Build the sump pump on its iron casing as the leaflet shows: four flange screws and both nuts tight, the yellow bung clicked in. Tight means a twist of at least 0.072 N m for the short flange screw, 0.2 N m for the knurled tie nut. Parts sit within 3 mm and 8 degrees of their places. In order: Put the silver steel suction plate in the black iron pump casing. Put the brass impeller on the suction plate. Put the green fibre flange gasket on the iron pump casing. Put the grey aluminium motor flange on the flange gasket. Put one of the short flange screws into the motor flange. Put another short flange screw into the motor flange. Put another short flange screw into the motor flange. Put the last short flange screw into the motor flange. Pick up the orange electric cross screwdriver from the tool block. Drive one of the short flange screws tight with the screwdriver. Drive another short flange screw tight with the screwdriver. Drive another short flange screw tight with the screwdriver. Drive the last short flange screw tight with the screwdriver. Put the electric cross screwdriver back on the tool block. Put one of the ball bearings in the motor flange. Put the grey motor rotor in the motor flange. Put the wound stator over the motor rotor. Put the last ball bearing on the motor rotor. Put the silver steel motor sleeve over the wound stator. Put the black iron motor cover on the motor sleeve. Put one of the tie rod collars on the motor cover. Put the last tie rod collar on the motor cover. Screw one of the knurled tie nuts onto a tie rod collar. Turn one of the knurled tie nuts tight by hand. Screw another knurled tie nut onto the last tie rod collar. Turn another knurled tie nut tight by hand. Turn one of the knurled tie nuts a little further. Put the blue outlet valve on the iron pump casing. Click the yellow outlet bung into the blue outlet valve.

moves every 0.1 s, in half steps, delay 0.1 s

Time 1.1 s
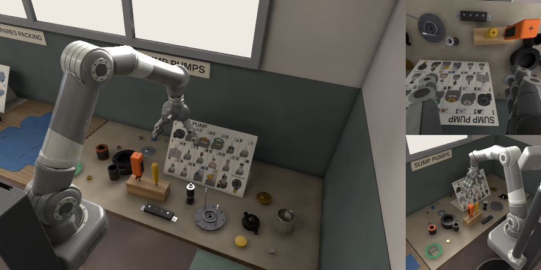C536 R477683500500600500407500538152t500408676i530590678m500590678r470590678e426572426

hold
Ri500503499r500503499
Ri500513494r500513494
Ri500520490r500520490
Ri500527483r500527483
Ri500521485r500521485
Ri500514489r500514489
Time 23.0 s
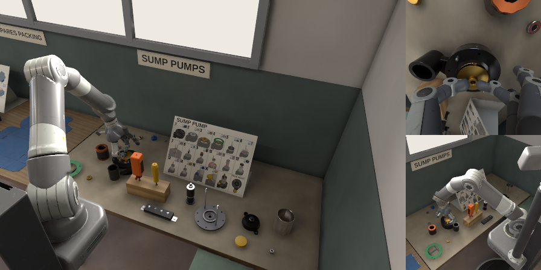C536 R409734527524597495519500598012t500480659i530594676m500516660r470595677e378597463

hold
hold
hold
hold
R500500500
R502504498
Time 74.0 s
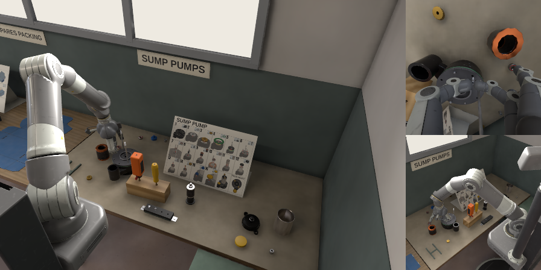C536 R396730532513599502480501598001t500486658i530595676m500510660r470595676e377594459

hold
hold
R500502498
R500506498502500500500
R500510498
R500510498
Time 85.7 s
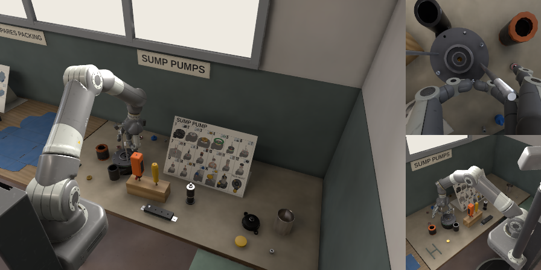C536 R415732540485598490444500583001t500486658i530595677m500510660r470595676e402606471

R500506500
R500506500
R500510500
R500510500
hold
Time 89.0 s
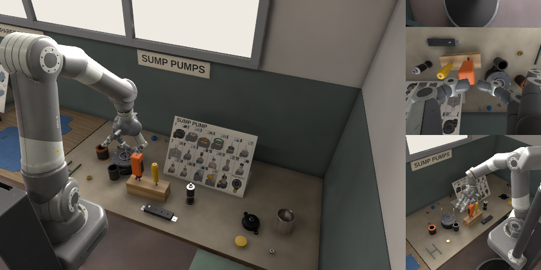C536 R432693479501600504406499535013t500481658i530619662m500517660r470619662e402561406

R545566409502484498500
R548580424
R548596442
R543606456
R534610470
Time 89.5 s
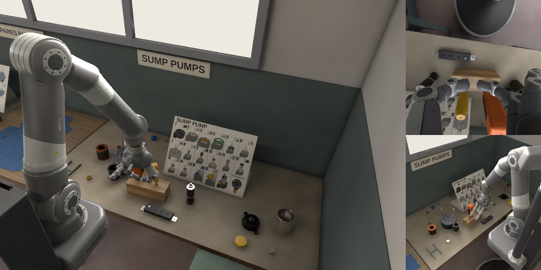C536 R444717459501600505404499528013t500481658i530619662m500517660r470619662e410564416

R526608483
R518594491
R509576498
R502554500
R500536502502500498500
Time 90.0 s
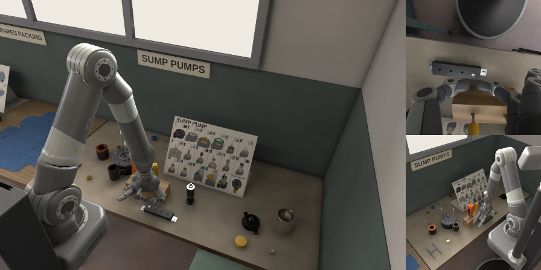C536 R449741456501600505404500528013t500481658i530619662m500517660r470619662e429577434

R500516502
hold
hold
R500500500
hold
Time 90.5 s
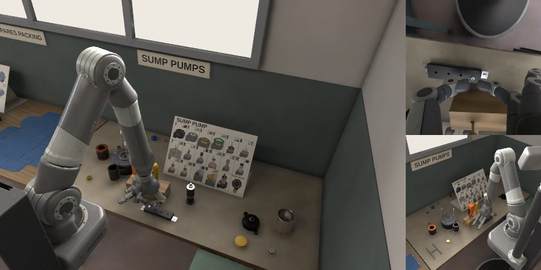C536 R449743457502600506404500528013t500481658i530619662m500517660r470619662e431578435

hold
R500508502
R498518502
R500520502
R500514502
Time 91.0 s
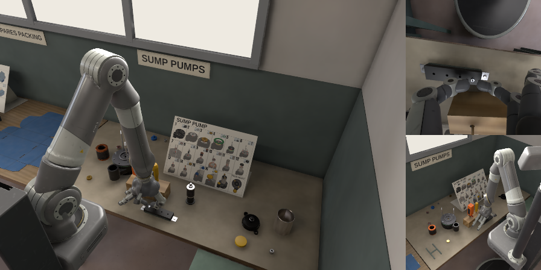C536 R449746457502600506404500528013t500481658i530619662m500517660r470619662e434581436

R500506500
hold
hold
R500500500t500504500m500495500
Rt500505500
Rm500495500
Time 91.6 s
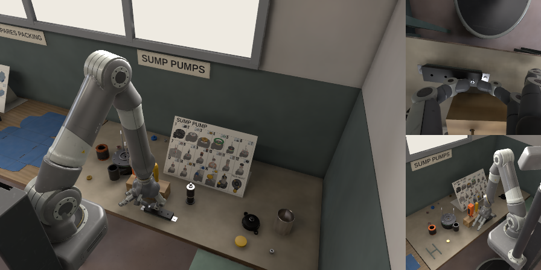C536 R449747457502600506404500528009t500482658i530619662m500515660r470619662e435581437

Rt500504500m500495500
Rt500504500m500495500
Rt500504500m500495500
Rt500500499m500497498
Rt500502498i500503498m500494496r500503497
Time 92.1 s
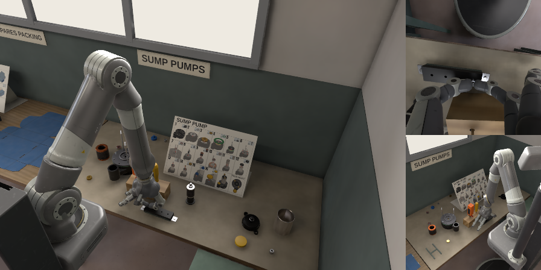C536 R449747457502600506404500528001t500486659i530619662m500511662r470619662e435581437

Rt500503497i500498502m500494495r500498502
Rt500504497i500494505m500493496r500495504
Ri500491507r500494504
Ri500492506r500494504
Rm500494497r500494504
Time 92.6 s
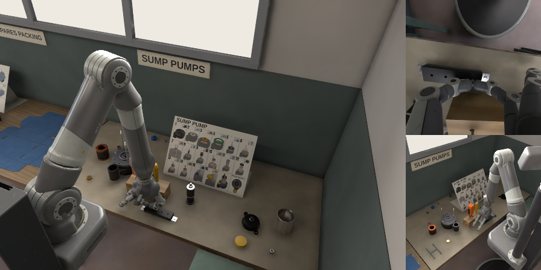C536 R449747457502600506404500528001t500485658i530613667m500510660r470612667e435581437

R500498500i500497502r500492505
R500490500
R498478500
R494464501i500499501r500496502
R485450505
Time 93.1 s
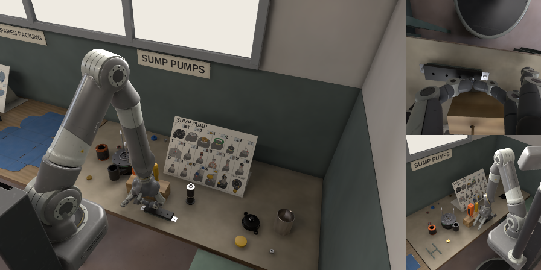C536 R448744457502600506404500528001t500485658i530609670m500510660r470603673e430578434

R462436515
R436426526r500497501e404452459
R413432536e418460453
R402444542r500496501e435472457
R398458551r500496502e444484473
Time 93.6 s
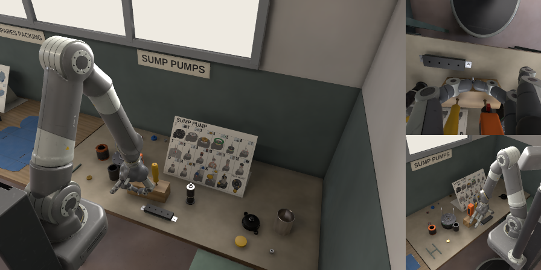C536 R432726464502600506404500528001t500485658i530606671m500510660r470598675e409566422

R400468560498502502500e449494492
R410478572500514502500e456504516
R424488585500526502500
R446500597500526502500
R462510609502520500500
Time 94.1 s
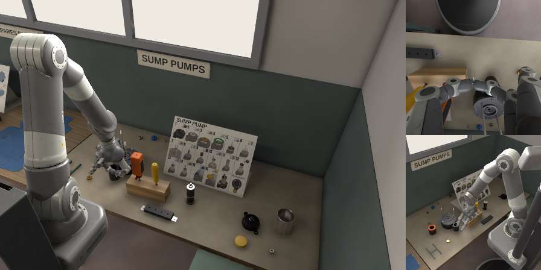C536 R408719483503600505409501541001t500485658i530606671m500510660r470595676e396568429

R480518610502510500500
R494524605
R503528586
R506530562
R506530534
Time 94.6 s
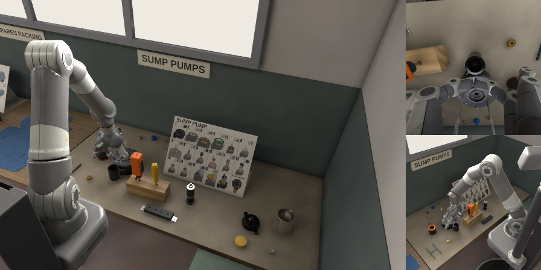C536 R404725510503600504412501547001t500485658i530606671m500510660r470595676e394580447

R504526513
R504514503
R502504498
hold
hold
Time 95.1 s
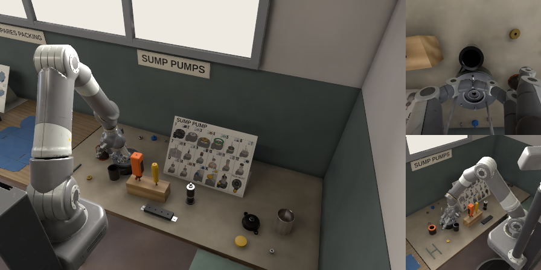C536 R404730513503600505411500546001t500485658i530606672m500510660r470595676e395582450

hold
R500502500
R500506500
R500508500
R500508500
R500508500
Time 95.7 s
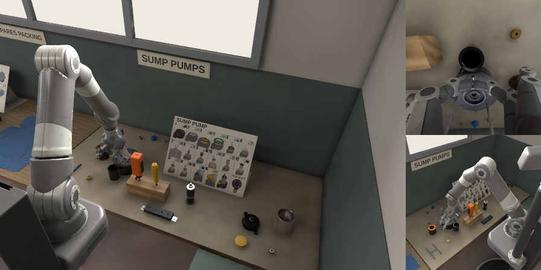C536 R404731513503600505411500546001t500485658i530606671m500510660r470595676e395583451

R500506500
R500506500
R500506500
R500508500
R500510500
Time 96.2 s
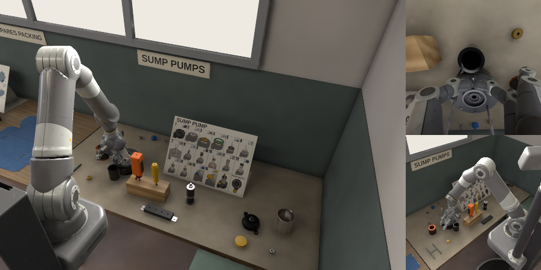C536 R404733513503600506411500547001t500485658i530606672m500510660r470595676e395584452

R500498500
hold
hold
hold
hold
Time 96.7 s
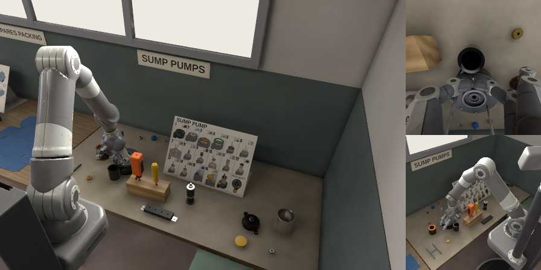C536 R404733513503600506411500547001t500485658i530606672m500510660r470595676e395584452

hold
R500494500500502502500
R500488500
R500486500
R500488498
hold
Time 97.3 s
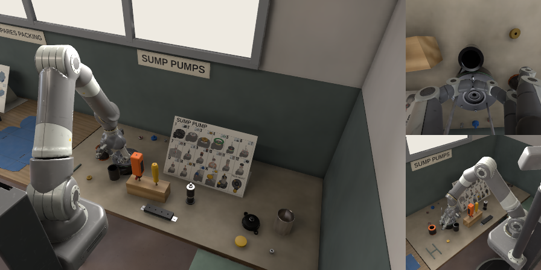C536 R404730513503600506412500547001t500485658i530606672m500510660r470595676e395582450

hold
hold
hold
R500504502498500502500
R501508504
R502510502
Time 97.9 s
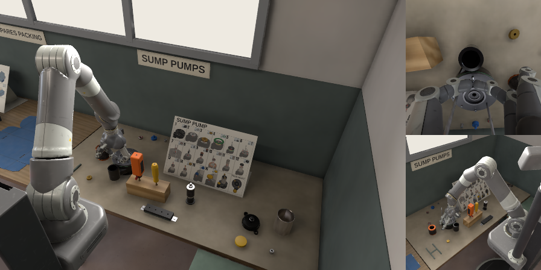C536 R404731514502600505412499547001t500485658i530606672m500510660r470595676e396583451

R500510500
R500508498
R500508500
R500500500
hold
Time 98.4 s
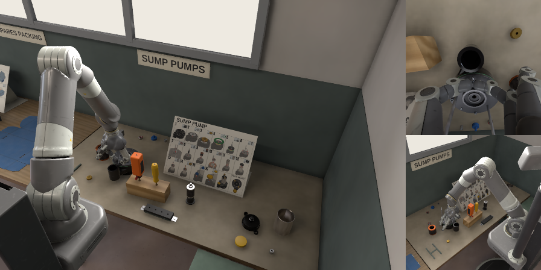C536 R404732513502600505412500547001t500485658i530606672m500510660r470595676e395584452

hold
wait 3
R502494500
R502490500500498502500
R502490500
R502492498
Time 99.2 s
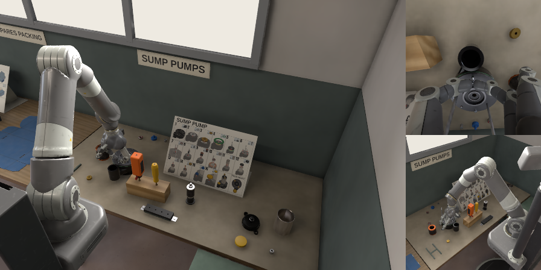C536 R404731514501600505412499547001t500485658i530606672m500510660r470595676e396583451

hold
Rt500505497m500495498
hold
hold
R498500502
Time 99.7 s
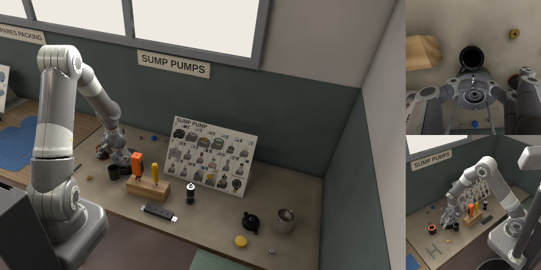C536 R405730513501600505412499547001t500486658i530606672m500510661r470595676e397582451

R498504502
R498510502
R498510502
R500508500
R500506500
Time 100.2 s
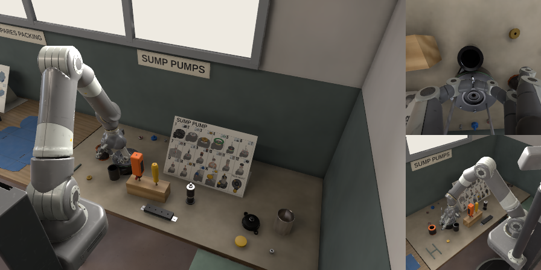C536 R404732514501600505412499547001t500486658i530606672m500510661r470595676e396583452

R500508500498500500500
R500500500500500500500
hold
hold
hold
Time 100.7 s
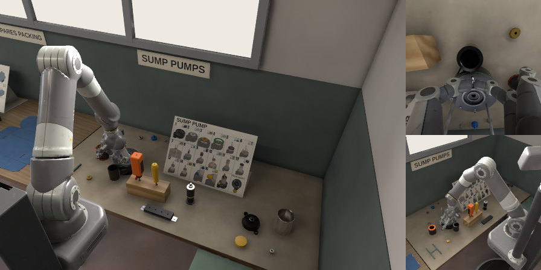C536 R404732514502600506412499547001t500486658i530606672m500510661r470595676e396583452

hold
hold
R502496498496498499500
R502490498
R502490500
R502492498498500502500
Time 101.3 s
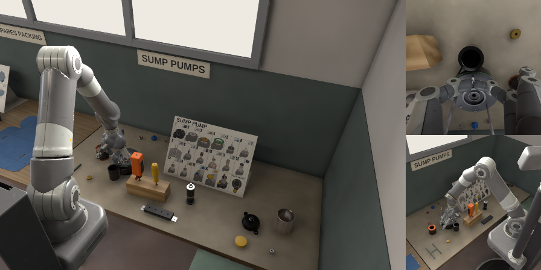C536 R404731514502600504411500546001t500486658i530606672m500510661r470595676e396583451

hold
R500498500
hold
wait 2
R500502500
R500506500
